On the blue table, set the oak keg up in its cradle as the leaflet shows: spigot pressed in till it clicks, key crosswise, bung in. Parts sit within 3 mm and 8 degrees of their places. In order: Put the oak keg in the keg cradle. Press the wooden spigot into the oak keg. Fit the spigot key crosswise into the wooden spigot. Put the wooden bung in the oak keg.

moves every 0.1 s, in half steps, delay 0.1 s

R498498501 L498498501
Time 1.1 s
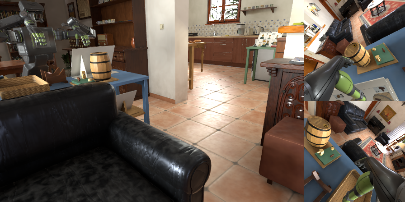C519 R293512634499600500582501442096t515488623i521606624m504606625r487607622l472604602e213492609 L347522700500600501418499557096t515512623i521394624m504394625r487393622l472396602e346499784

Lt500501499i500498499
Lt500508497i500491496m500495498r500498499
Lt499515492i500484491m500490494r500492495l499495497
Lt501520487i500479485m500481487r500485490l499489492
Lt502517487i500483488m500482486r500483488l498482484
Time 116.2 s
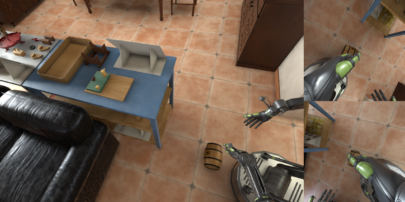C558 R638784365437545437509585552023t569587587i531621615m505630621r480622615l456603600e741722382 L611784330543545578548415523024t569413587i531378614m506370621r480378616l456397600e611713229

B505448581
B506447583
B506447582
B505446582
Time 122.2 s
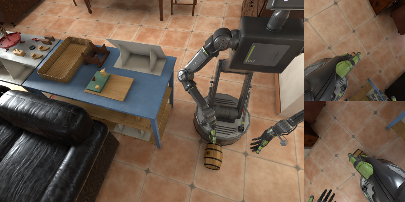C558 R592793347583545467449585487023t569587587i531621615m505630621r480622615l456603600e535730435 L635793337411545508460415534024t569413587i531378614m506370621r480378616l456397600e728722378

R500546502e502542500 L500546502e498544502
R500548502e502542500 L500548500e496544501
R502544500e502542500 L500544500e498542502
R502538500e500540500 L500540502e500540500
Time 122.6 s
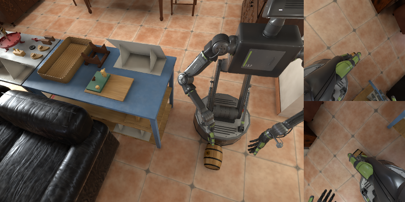C558 R592803347583545468449585487023t569587587i531621615m505630621r480622615l456603600e536740435 L635803337411545508460415534024t569413587i531378614m506370621r480378616l456397600e727732379

R500536500e500540500 L500536502e500540500
R500540500e500540500 L500540500e500540500
R500538502e500540500 L502538500e500540500
R500536500e500540500 L500536500e500540500
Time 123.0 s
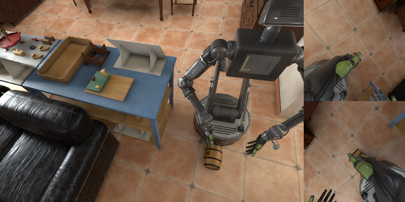C558 R592812347583545468449585487023t569587587i531621615m505630621r480622615l456603600e536749435 L635812337411545508460415534024t569413587i531378614m506370621r480378616l456397600e727740379

R500540500e500540500 L500540500e500540500
R500538500e500540500 L500540500e500540500
R500536500e500540502 L500536502e502538500
R500538502e500540500 L500538502e500540500
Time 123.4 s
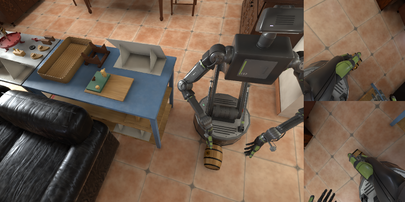C558 R592821347583545467449585487023t569587587i531621615m505630621r480622615l456603600e536758435 L634821337411545508460415534024t569413587i531378614m506370621r480378616l456397600e727749378

R500540502e500540500 L500538500e500540500
R500538500e500540500 L500538500e500540500
R500536500e500538500 L500536500e500538500
R500536500e500538500 L500536500e500538500
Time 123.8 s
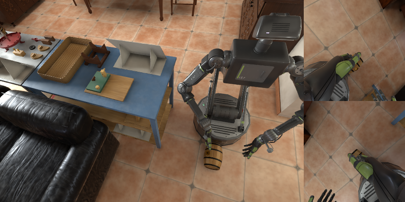C558 R592830347583545467449585487023t569587587i531621615m505630621r480622615l456603600e536766435 L634830337411545508460415534024t569413587i531378614m506370621r480378616l456397600e727758378

R500536500e500538500 L500536500e500538500
R500538500e500538500 L500538500e500540500
R500538500e500540500 L500538500e500540500
R500540500e500540500 L500540500e500540500
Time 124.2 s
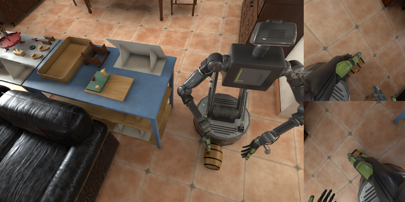C558 R592839347583545467449585487023t569587587i531621615m505630621r480622615l456603600e536775435 L634839337411545508460415534024t569413587i531378614m506370621r480378616l456397600e727767379

R500538500e500540500 L500540500e500540500
R500538500e500540500 L500538500e500540500
R500536500e500540500 L500536500e502540500
R500540500e500540500 L500540500e500540500
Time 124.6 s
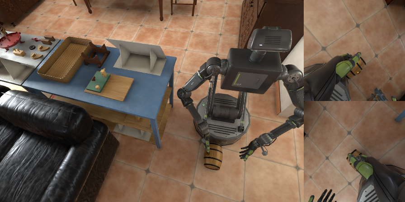C558 R592847347583545467449585487023t569587587i531621615m505630621r480622615l456603600e536784435 L634847337411545508460415535024t569413587i531378614m506370621r480378616l456397600e727776378

R500540500e500540500 L500540500e500540500
R500540500e500540500 L500538500e500540500
R500540500e500540500 L500540500e500540500
R500538500e500540500 L500538500e502540500
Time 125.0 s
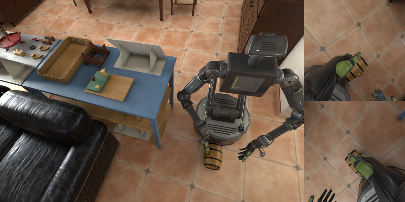C558 R592857347583545467449585487023t569587587i531621615m505630621r480622615l456603600e536793435 L635857337411545508460415534024t569413587i531378614m506370621r480378616l456397600e727785378

R500536500e498540500 L500536500e502540500
R500540500e500542500 L500540500e500542500
R500542500e500542500 L500542500e500542500
R500542500e500542500 L500542500e500542500
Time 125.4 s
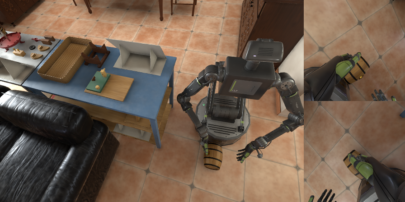C558 R592866347583545467449585487023t569587587i531621615m505630621r480622615l456603600e536802435 L634866337411545508460415534024t569413587i531378614m506370621r480378616l456397600e727794378

R500538500e500540500 L500538500e500540500
R500538500e500540500 L500538500e500540500
R500538500e500540500 L500538500e500540500
R500538500e500540500 L500540500e500540500
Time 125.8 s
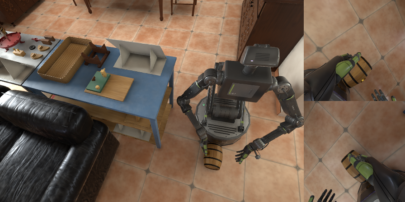C558 R592874347583545467449585487023t569587587i531621615m505630621r480622615l456603600e536811435 L634875337411545508460415535024t569413587i531378614m506370621r480378616l456397600e727803378

R500538500e500540502 L500538500e500540500
R500534500e498538502 L500532500e502538498
R500526500e496536501 L500526500e504534499
R498520500e496526501 L500520500e504526499
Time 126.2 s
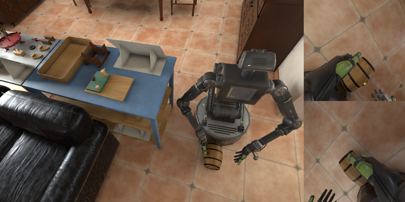C558 R592882347583545467449585487023t569587587i531621615m505630621r480622615l456603600e535820435 L634882338411545508460415534024t569413587i531378614m506370621r480378616l456397600e728811378

R498514500e500516500 L500512498e502516500
R500508500 L500508498
L500504500
hold
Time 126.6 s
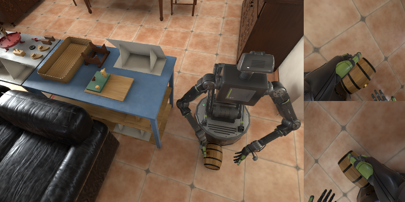C558 R592884347583545467449585487023t569587587i531621615m505630621r480622615l456603600e535822435 L635884337411545508460415535024t569413587i531378614m506370621r480378616l456397600e728813378

hold
R497512504 L495510503
R493526507500502500500 L489520506500502500500
R486542512500504500500 L480534511500504500500
R481554515500506500500 L474544512500506500500
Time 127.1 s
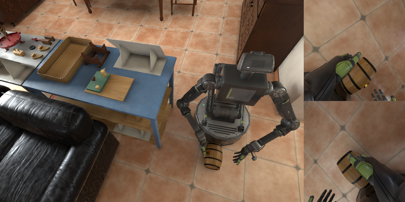C558 R591888348583545467449585488023t569587587i531621615m505630621r480622615l456603600e536822436 L633887338411545508460415535024t569413587i531378614m506370621r480378616l456397600e725816379

R483560516500506500500 L474548514500506500500
R486562514502506500500 L476544512498504500500
R491556509 L480536509
R497548504500502500500 L487526506500502498500
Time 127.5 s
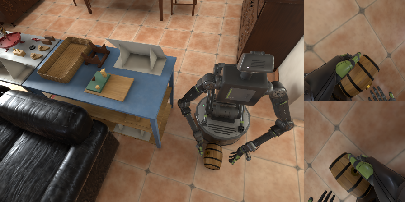C558 R587901351581545463448585490023t569587587i531621615m505630621r480622615l456603600e539825437 L627897341411545512462415537024t569413587i531378614m506370621r480378616l456397600e718820380

R504542501 L491518505
R506540499 L496514501
R509540497 L496512501
R508540499 L496512501
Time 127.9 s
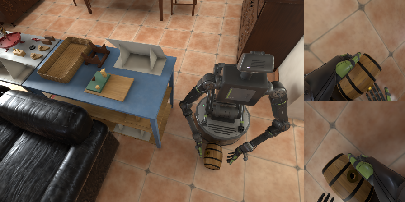C558 R588911351581545463449585490023t569587587i531621615m505630621r480622615l456603600e544827433 L625901342412545513462415537024t569413587i531378614m506370621r480378616l456397600e715822380

R508540499 L494512501
R507540497 L494514501e490502497
R507540497 L496512501e491502495
R506536499 L496510501
